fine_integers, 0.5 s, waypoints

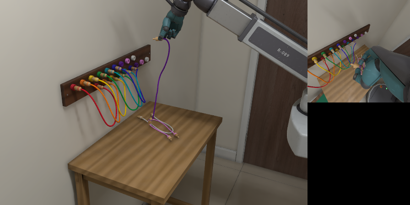R 675 105 477, 29 43 -85, 39 -87 -30, 0, tips 17 36 105, 19 58 103, 7 32 70, -8 29 64, -17 31 56. Base. Camera 188 1267 784, 36 -83 -42, -91 -40 1
67466,10466,47738,-26591,-4662,-5306,0,1724,3579,10549,1936,5771,10312,664,3223,6979,-777,2865,6418,-1658,3061,5611,0,0,0

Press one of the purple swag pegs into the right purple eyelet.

66131,-1446,40931,-27282,-480,-5756,0,2192,6431,7864,2536,3271,8112,661,3200,7041,-811,2856,6302,-1619,3056,5655,27,-7,0
